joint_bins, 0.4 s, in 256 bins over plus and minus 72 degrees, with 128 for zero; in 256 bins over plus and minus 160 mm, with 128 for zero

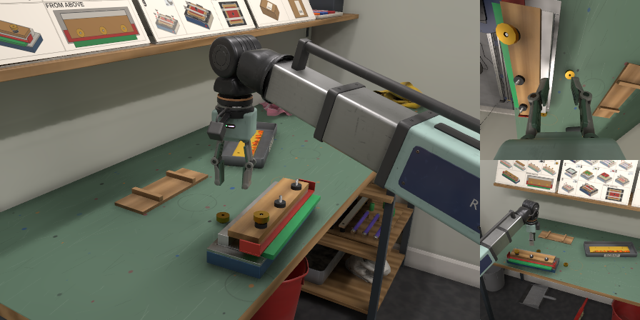R joints 13 104 93 93 0 -104 62, 660 -143 112, 0 0 -100, 97 26 0, 40. Torso joints 495. Base. Camera 235 565 469, 47 -81 -36, -86 -51 3

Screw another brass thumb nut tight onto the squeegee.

129 121 134 134 128 136 48 107 128 128 128 128
